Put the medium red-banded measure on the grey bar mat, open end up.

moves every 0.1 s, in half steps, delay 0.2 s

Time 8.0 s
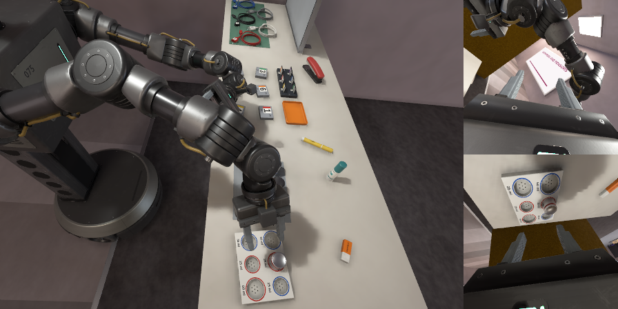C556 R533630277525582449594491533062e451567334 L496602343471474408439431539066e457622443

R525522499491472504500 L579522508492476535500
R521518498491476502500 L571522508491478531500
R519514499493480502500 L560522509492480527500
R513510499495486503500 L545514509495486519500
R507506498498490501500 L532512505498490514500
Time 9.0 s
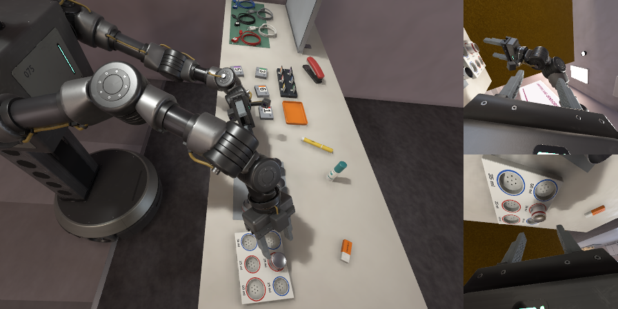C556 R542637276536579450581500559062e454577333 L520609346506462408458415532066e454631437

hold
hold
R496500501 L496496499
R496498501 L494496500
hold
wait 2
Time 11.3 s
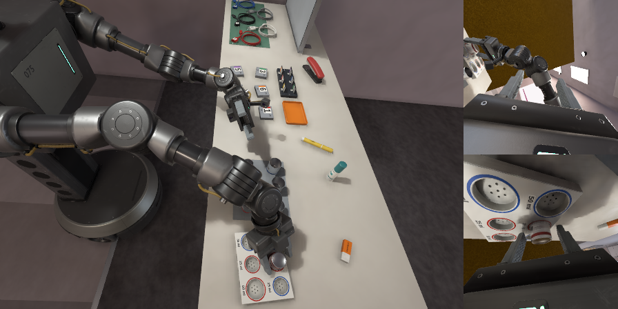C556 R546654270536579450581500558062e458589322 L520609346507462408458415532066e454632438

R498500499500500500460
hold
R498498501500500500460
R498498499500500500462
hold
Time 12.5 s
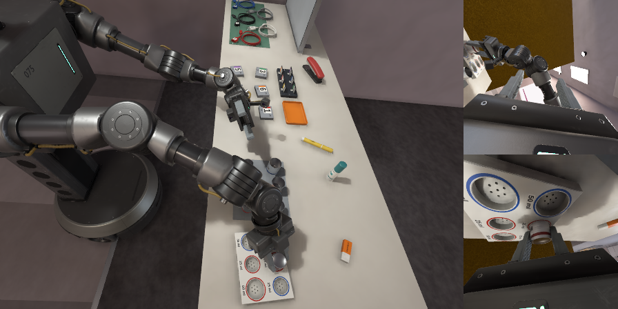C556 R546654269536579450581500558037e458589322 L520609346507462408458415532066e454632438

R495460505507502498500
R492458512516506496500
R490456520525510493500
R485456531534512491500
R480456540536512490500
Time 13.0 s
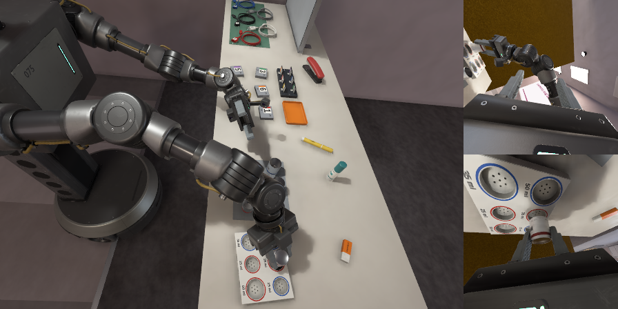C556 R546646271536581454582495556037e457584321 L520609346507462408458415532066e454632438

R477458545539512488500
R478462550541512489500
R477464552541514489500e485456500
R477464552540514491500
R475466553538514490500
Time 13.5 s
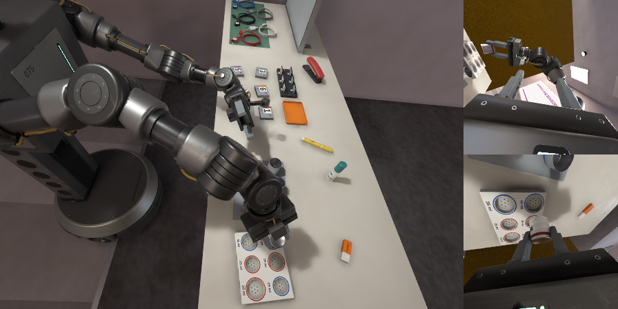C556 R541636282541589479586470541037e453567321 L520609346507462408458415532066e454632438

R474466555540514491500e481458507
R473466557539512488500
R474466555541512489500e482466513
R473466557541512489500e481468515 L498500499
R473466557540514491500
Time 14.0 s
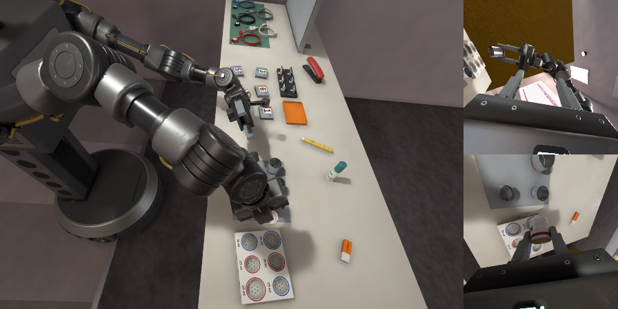C556 R536628295548588502586452518037e448557324 L520609346507462408458415532066e454632438

R473464559538514490500
R473464559538514490500
R471464558539512488500
R472464561541512489500e479472517
R470462560541512489500e480478526
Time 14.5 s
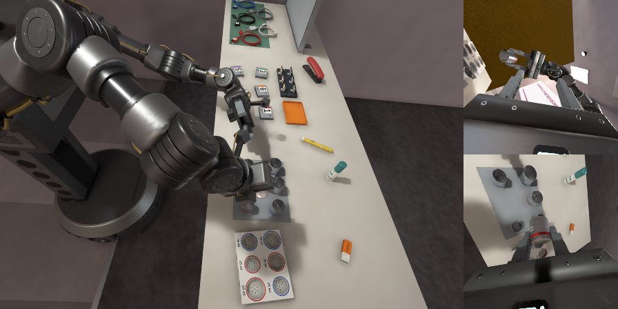C556 R530620309557579523582443492037e443548328 L520608346507462408458415532066e454632438

R472460563539514488500
R471458558536512490500
R472458556536512490500
R474462549532510490500
R479468544527508493500
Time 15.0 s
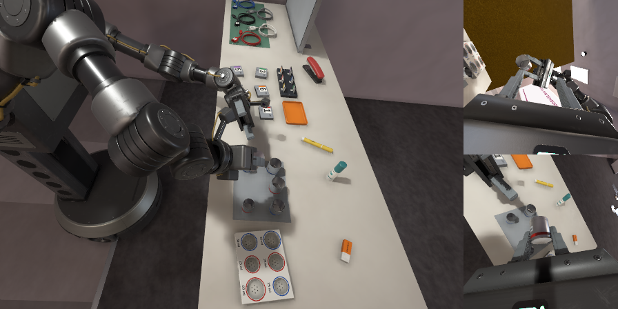C556 R523610322567563539574443465037e437541334 L520608346507462408458415532066e454632438

R484474533518506495500
R490482522511504497500
R493488510
R495496505502500499500
hold
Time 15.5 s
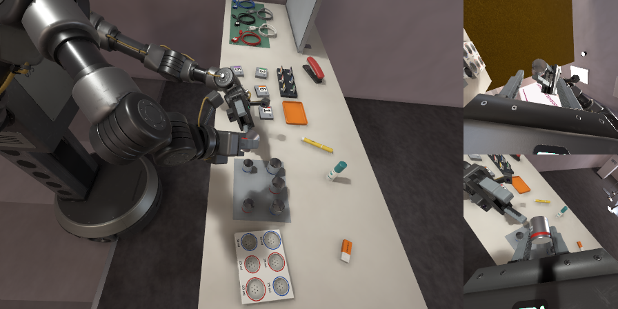C556 R520605330572555544570445454037e433538337 L520609346507462408458415532066e454632438

R498500499
hold
hold
L498496491
L502490480
L503482459
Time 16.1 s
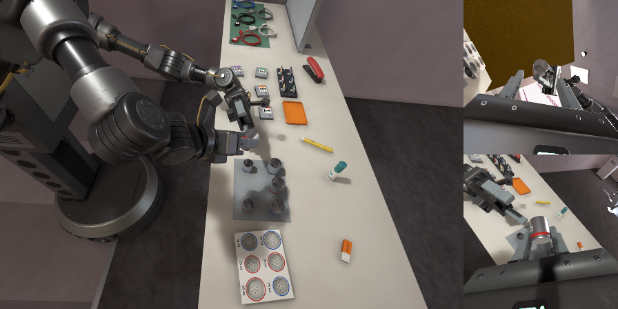C556 R520605330572554544570445453037e433538337 L520609346507462408458415532066e454632437

L505478447
L504478443
L503480451500500500500
L502484463
L499488473e498466462
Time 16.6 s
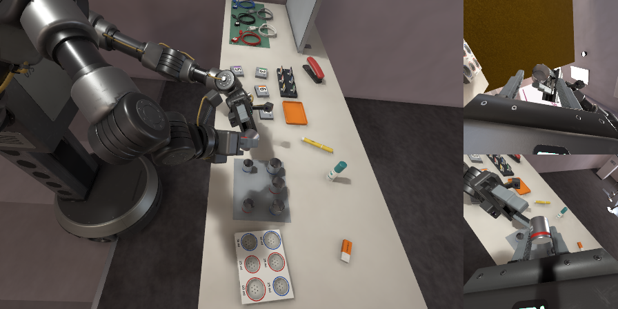C556 R520605330572554544570445453037e433538337 L521605336506462408458415532066e455622427

L498494485e499476475
L498496493e498488487
hold
L498498501500500500460
L498500501500500500460
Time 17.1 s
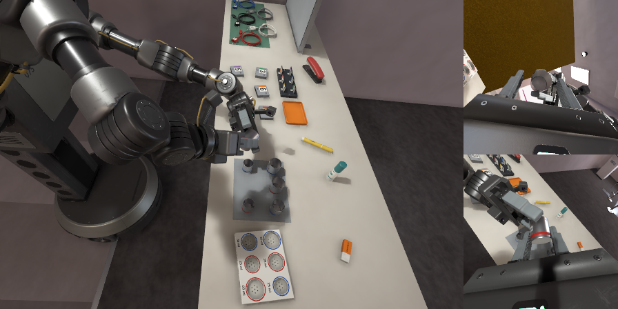C556 R520605330572554544570445454037e433538337 L522603331506462408458415532066e455618422

L496500501500500500460
hold
hold
L498498501
hold
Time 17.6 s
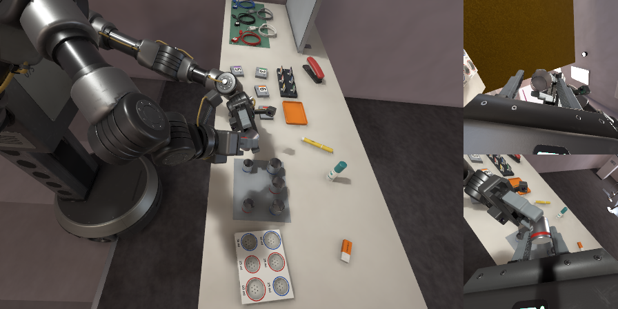C556 R520605330572554544570445454037e433538337 L522603331506462408458415532066e455618422

L498498501500500500460
L496500501500500500460
L498500501500500500490
L498500501500500500490
L498500499500500500490
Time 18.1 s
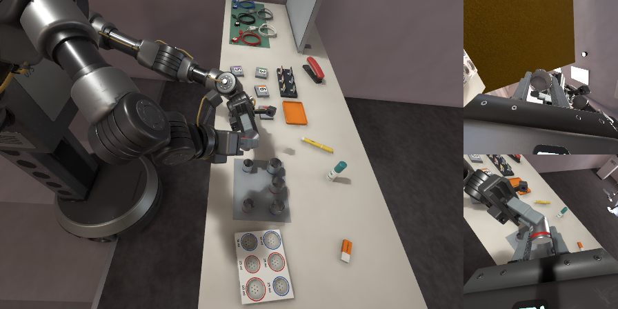C556 R520605330572554544570446454037e433538337 L522603331506462408458415532037e455618422

hold
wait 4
R498498501500500500529
hold
hold
L496498501
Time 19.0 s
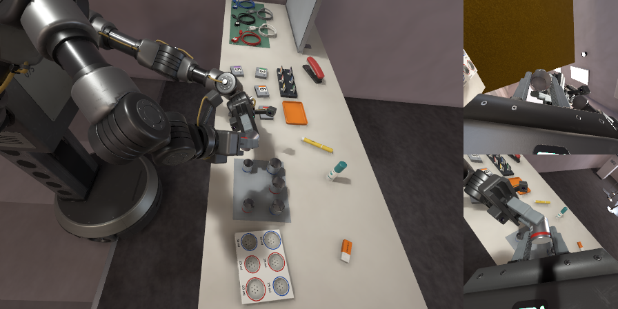C556 R520605330572554544570446453037e433538337 L522603331506462408458415532037e455618422

hold
hold
R494498498
R489492495
R479482488
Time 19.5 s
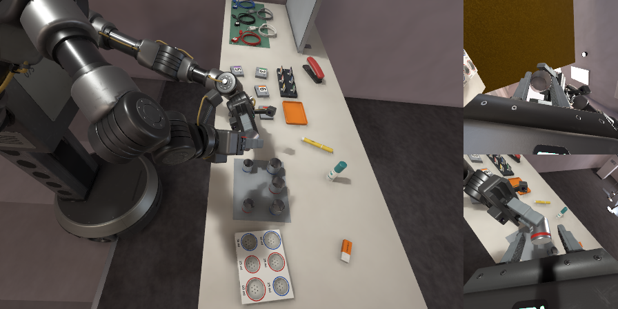C556 R520605330572554544570446454066e433538337 L522603331507462408458415532037e455618422

R468470482
R457456475 L498500499502500499500
R449440469e459454476 L499500502505500497500
R443428465e443440461 L501502502509498496500
R441424465e436438461 L503506503514498494500
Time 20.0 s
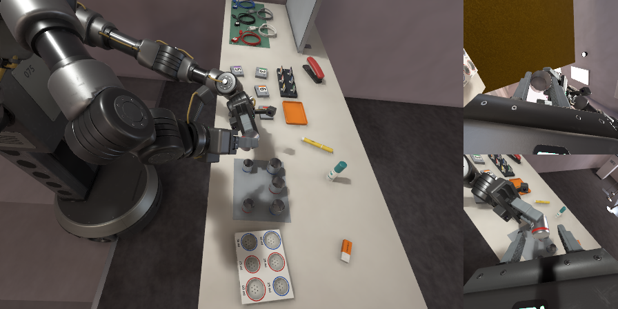C556 R514598326572554544570445453066e427531335 L522603331506463407458415531037e455617422

R446428470500498500540 L502512499522496490500
R455440475500498500540 L503516497529496485500
R466456480500500500540 L504522495534494483500
R475468487500500500531 L504526495538494482500
R484482491 L502528494538494482500
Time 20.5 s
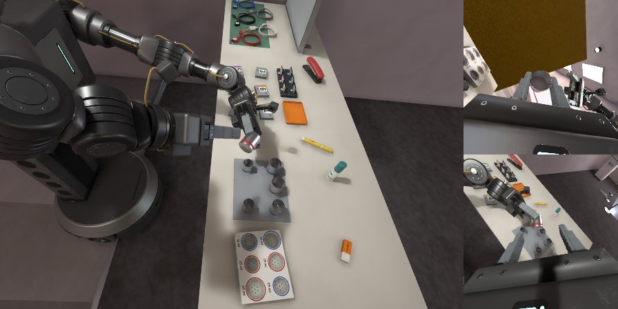C556 R503584319572554544570445454079e416521329 L523605331506475403452415519037e456614424

R491490495 L500530494538494482500
L500530492538494482500
L500532492538492482500
L500532492539492480500
L500534494539494480500
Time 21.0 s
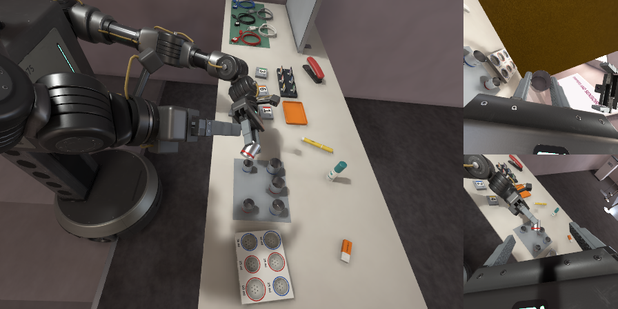C556 R500579317572554544570445454110e413519328 L524613329510507401438422488037e457606426

L500532494538494482500
L500534494538494482500
L498534493538494482500
L500536494540494482500
L500536494538492482500
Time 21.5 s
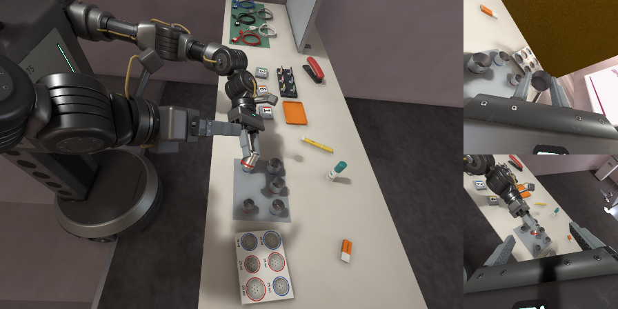C556 R500579317572554544570445454110e413519328 L525620327518532407429439465037e457600425

L500538494539492480500
L497542495539494480500
L499540496538494482500
L499542496538494482500
L499546496538492482500
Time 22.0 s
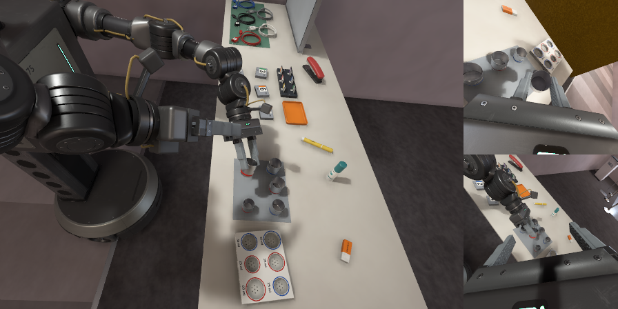C556 R500579317572554544570445454110e413519328 L525629326529556423424465445037e455594418

L501544498534494483500
L500540500529494487500
L499532502522496490500
L498522499515496492500
L498514501508498494500
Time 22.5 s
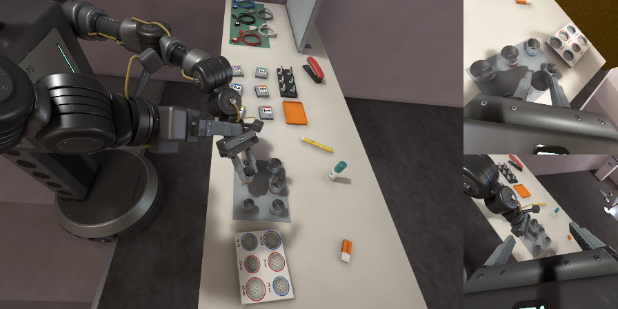C556 R500579317572554544570445454110e413519328 L526640325541571443424492436037e450592406

hold
L498502501
hold
hold
hold
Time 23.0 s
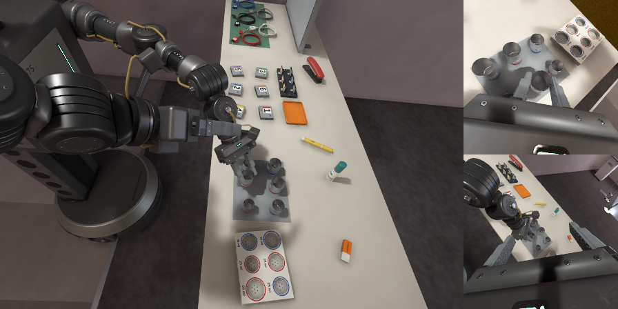C556 R500579317572554544570445454110e413519328 L526643325545573448425500434037e449592403

hold
L498508501
L498520501502500501500
L499534504
L498542501
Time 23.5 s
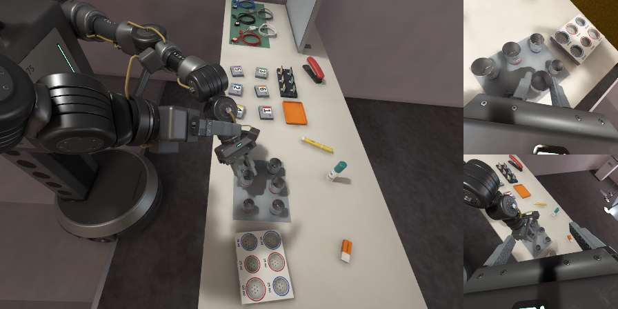C556 R499579317572554544570445454110e413519328 L526644325545573448425500434037e449593403

L498540501
L498532501
L498526501
L498520501
L498512501
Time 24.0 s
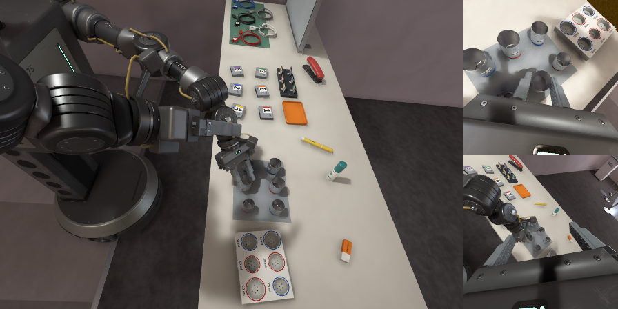C556 R500579317572554544570445454110e413519328 L526653325545573449425500434037e449598402

hold
hold
hold
L498506501501500502521
hold
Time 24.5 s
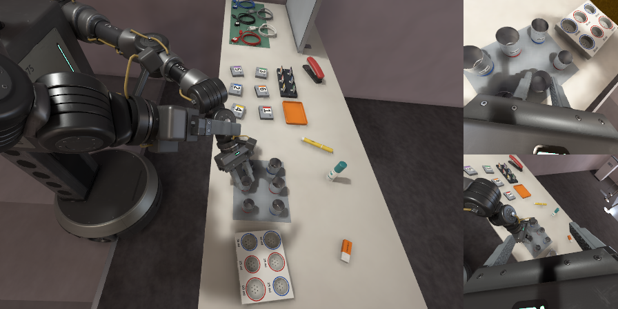C556 R499579317572554544570445454110e413519328 L526654325545573449425500434037e449599403

hold
hold
hold
hold
L495492503
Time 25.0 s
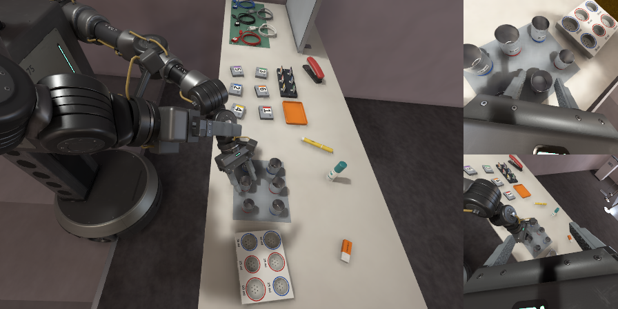C556 R500579317572554544570445454110e413519328 L526655325544574449425500434058e448599401

L495486503
L494472507
L489458509
L484440518
L479424523
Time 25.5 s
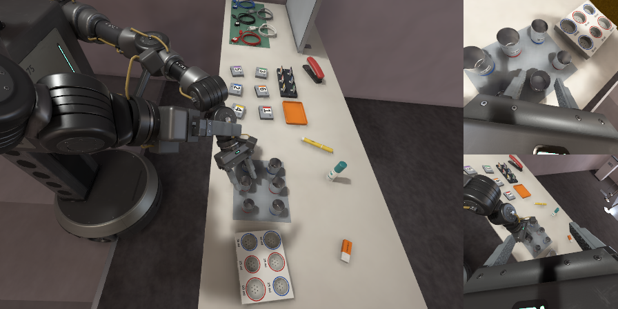C556 R500579317572554544570445454110e413519328 L526652326544574449425500434058e449598403

L473412530
L470408531500500500500
L470412531500500500540
L476424526500500500540
L480442519500500500540
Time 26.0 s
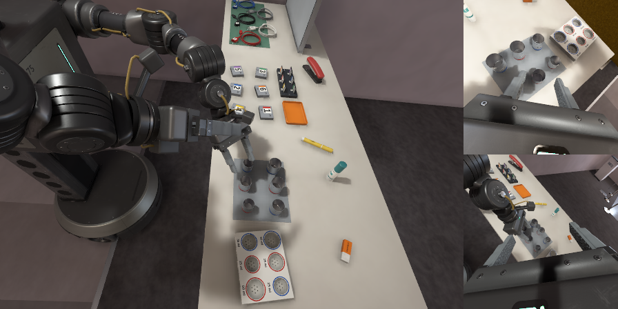C556 R500579317572554544570445454110e413519328 L521633332545574449425500434058e454588416

L485460515500500500535
L490476507
hold
hold
hold
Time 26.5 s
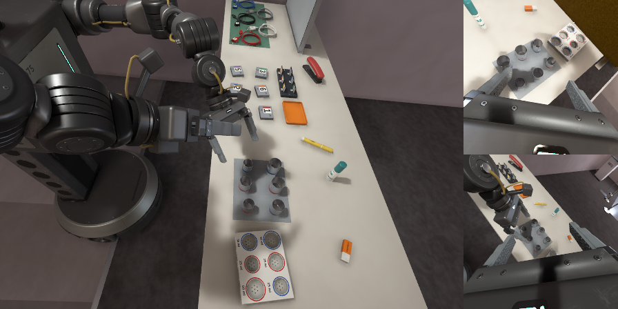C556 R499579317572554544570445454110e413519328 L517622335545573449425500434110e455580423

hold
hold
hold
hold
hold
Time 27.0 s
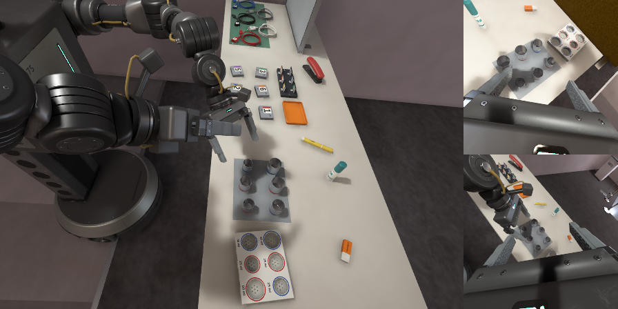C556 R500579317572554544570445454110e413519328 L517622335545573449425500434110e455580423

hold
hold
hold
hold
hold
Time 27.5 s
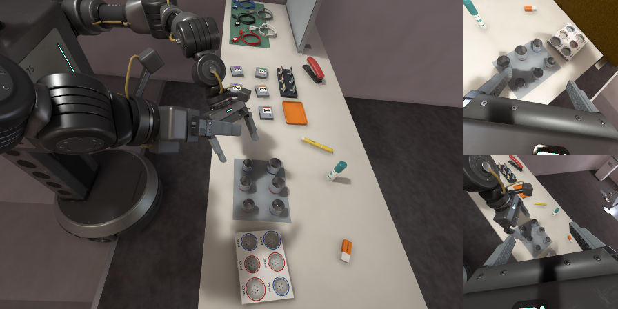C556 R500579317572554544570445454110e413519328 L517622335545573449425500434110e455580423

done
